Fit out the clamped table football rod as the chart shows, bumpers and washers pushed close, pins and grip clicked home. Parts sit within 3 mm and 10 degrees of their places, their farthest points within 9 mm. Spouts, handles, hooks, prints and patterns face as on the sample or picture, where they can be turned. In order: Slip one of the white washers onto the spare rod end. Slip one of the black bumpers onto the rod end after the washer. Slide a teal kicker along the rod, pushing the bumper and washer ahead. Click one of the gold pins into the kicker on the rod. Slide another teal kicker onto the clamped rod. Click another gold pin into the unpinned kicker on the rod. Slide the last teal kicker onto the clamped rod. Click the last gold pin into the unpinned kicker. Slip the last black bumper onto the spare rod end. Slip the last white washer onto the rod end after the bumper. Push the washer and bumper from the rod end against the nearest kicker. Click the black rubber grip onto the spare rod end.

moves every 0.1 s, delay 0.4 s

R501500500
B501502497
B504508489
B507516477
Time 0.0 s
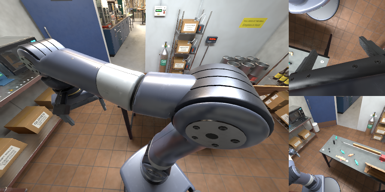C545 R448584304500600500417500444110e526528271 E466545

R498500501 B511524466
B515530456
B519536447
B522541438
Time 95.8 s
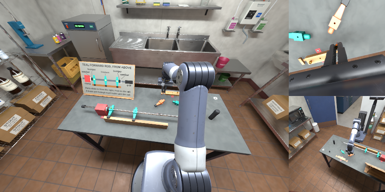C548 R539646387500600500401500513008e542547311 E508548

R457490464
R457490464
R457490465
R457491465
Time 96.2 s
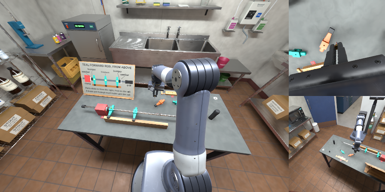C548 R520642372500600500401500513008e535540300 E508548

R459493466
R464496470
R472501477
R481507484
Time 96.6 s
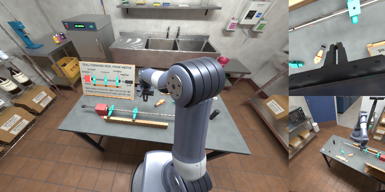C548 R501638357500600500401500514008e529535289 E508548

R491510491
R497509497
R501506500
hold
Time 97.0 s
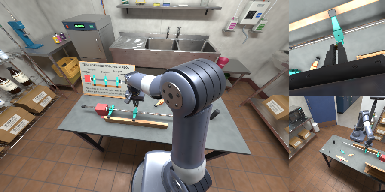C548 R488638347500600500401500513008e525534285 E508548

hold
R501499499
hold
R501500499500500499500
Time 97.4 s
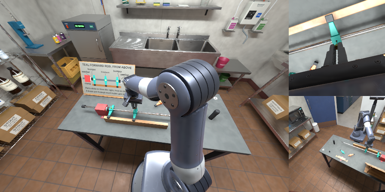C548 R487641347500600500401500513008e524535286 E508548

R501502500
R501504500499500499500
R502505500499500499500
R502505500
R501504500
R501504499
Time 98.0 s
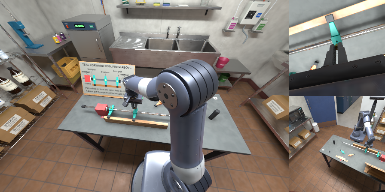C548 R487642347501600499401501514008e523535287 E508548

R501505499
R501506499
R501507499
R501509499
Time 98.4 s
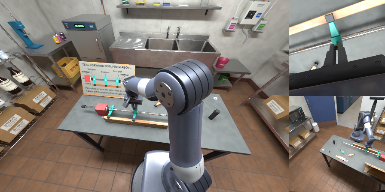C548 R487644347502600499401502514008e523536288 E508548

R501511499
R501511499
R501513499
R501514499
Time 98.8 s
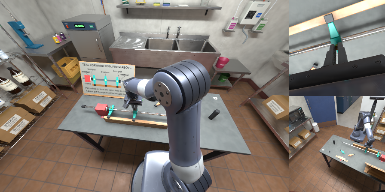C548 R487647347502600499401502514008e522537290 E508548

R501512499
hold
hold
R501506499
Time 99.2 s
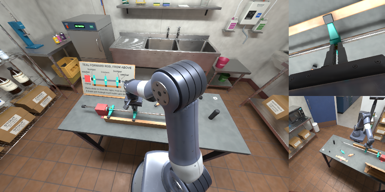C548 R487650347502600499401502514008e521538291 E508548

R501503499
R501500499
R500497499
hold
hold
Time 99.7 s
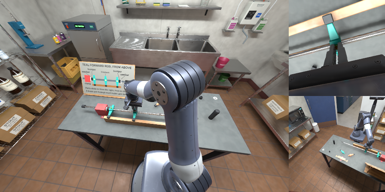C548 R487650347502600499401502514008e521538291 E508548

R500497499500500500517
hold
R501498499
hold
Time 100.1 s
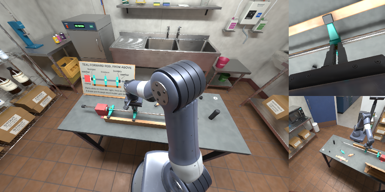C548 R487650347502600499401502514008e521538290 E508548

R501499499
R501495500
R503491500500499500500
R509489503500496500500
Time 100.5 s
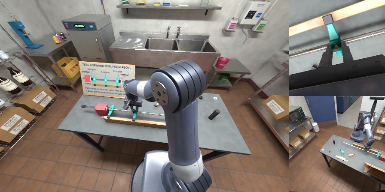C548 R487649347502600499401502514025e521538290 E508548

R518489507500493500519
R530493512500489501500
R540499516500485501500
R546504519500483500500
R548506520500481500500
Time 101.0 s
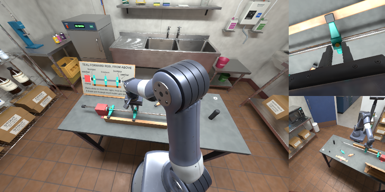C548 R489646348502600499400502510025e524536289 E508548

R549507519500481500500
R550507520501481500500
R550506521501481500500
R549506520500481500500
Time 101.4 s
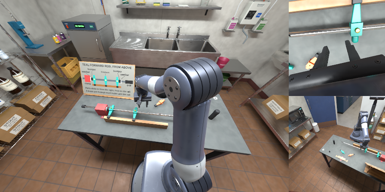C548 R506646355501600499401501487044e531536292 E508548

R549507520500480500500
R548506520501481500500
R549506520501481500500
R550507520500481500500
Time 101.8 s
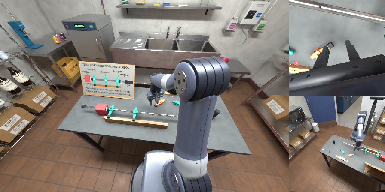C548 R528649364501600500409500459044e539538298 E508548

R548508519500481499500
R543508518500481499500
R535511514500482500500
R525513510501484500500
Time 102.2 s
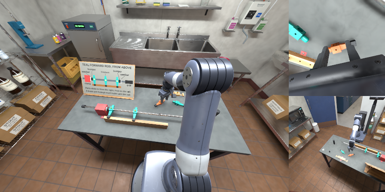C548 R549652372500600500424500435044e547543305 E508548

R513511505501489500500
R505508501500493500500
R501505499
hold
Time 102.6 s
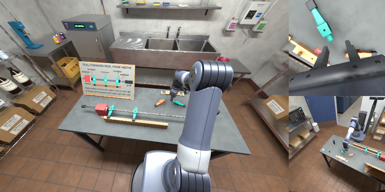C548 R566657379500600499444499417044e554548312 E508548

hold
R500503499
R500507499
R500513499
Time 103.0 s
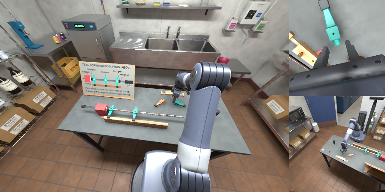C548 R568660380500600499452499412044e555550313 E508548

R500516499
R500516499
R500513499
R500508499
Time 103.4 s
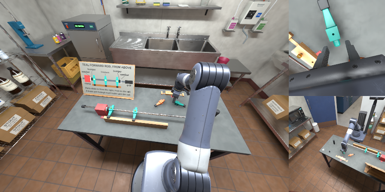C548 R568662380500600499452499412044e556551315 E508548

R501503499
R501500499
R500500499
R500500499501500500460
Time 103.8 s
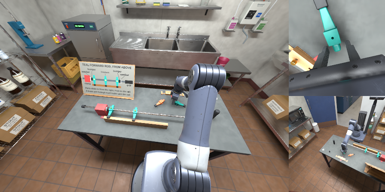C548 R568669380500600499452499412044e556554317 E508548

R500499499501500500460
R500499499500500500460
R500499499500500500467
hold
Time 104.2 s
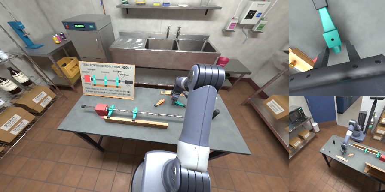C548 R568670380500600500452499412044e556554318 E508548

hold
hold
hold
R500495499
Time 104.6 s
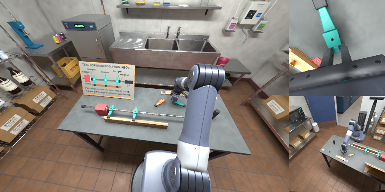C548 R568670380500600500452500412018e556554317 E508548

R501490499
R503482496500502500500
R507476492500506499500
R514471485499513499500
R522467478499519500500
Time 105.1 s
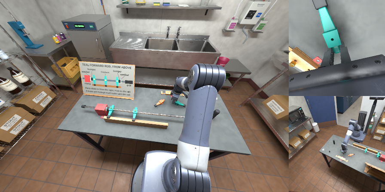C548 R568668380500600500452500412018e556553316 E508548

R528467471499524500500
R531471467499528499500
R534479464499529499500
R536488463499529500500
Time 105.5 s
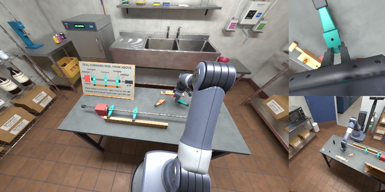C548 R574656374500600499437500423018e557546308 E508548

R538498461499529500500
R538507461498529499500
R536514462498529499500
R531518466499526500500
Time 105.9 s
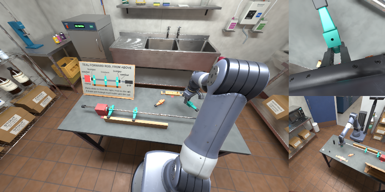C548 R588647359500600498410499456018e562538296 E508548

R522518472499521500500
R511514480499516500500
R500508489500509499500
R495504496500504499500
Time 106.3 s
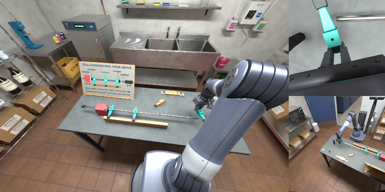C548 R603652344499600497400499497018e568538291 E508548

R495501499
hold
hold
R499499500
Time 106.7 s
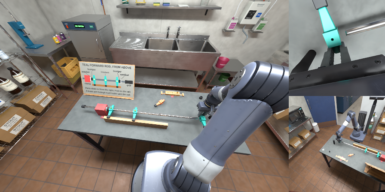C548 R605656338499600496401500513018e570538290 E508548

R498499500
R496500501
R494500501501500500500
R490500501
R486499501
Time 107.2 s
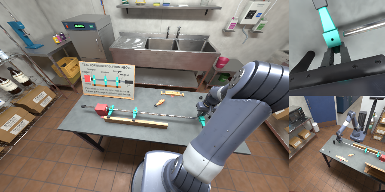C548 R604656338499600496401500513018e569538290 E508548

R481500501
R476500502
R469499503
R461499505
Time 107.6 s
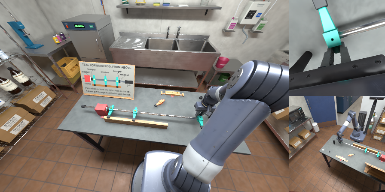C548 R600656339499600497401500513018e567537290 E508548

R454500505
R449499506
R446499506
R444500506
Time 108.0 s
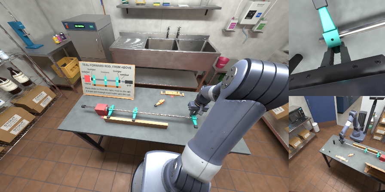C548 R586656341500600497401500513018e561535290 E508548

R446500506
R448499506
R454499505
R462499504
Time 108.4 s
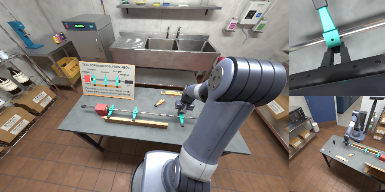C548 R564656344500600497401501513018e552534290 E508548

R474499503
R486499501
R495500500
hold
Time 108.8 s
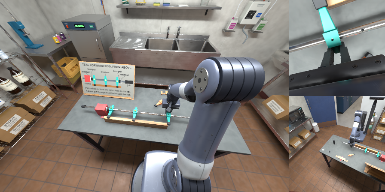C548 R543656346500600497401501513018e544534291 E508548

hold
hold
hold
hold
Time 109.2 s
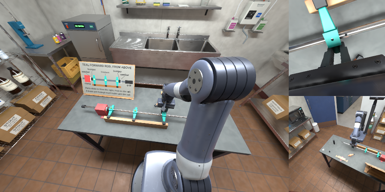C548 R540656347499600497401500513018e543534291 E508548

hold
R501500500
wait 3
R497499500
R493499500501500500500
R489499501502500500500
R486499502503500500500
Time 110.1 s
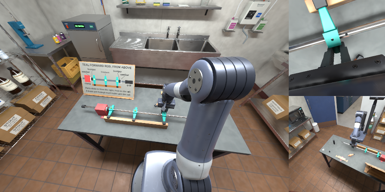C548 R540656347499600497401500513018e543535291 E508548

R488499501
R492499501501500500500
R496499500
R498499500
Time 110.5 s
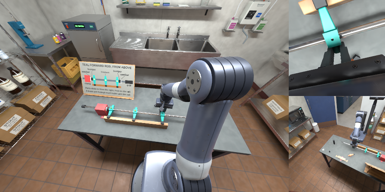C548 R535656348500600499401500513018e541534291 E508548

hold
hold
hold
R501500499500500500514
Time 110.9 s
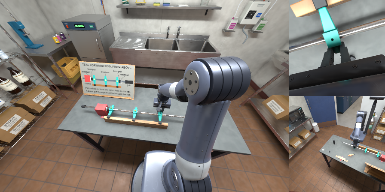C548 R533656348500600500401500513018e540534291 E508548

hold
hold
hold
hold
hold
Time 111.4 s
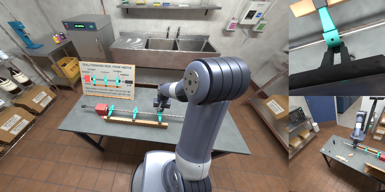C548 R533656348500600500401500513027e540534291 E508548

R500497500
R500493499
R502487501
R506483505
R513484514
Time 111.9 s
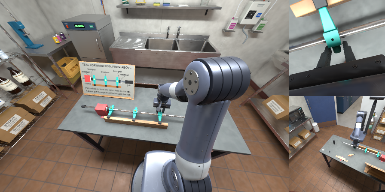C548 R533656348500600500401500513032e540534291 E508548

R520488523
R527494532500500500495
R532499537
R535501540
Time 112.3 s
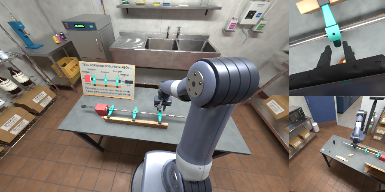C548 R535650351500600500401500513032e541533288 E508548

R536502541
R535502540
R535502540
R535502540
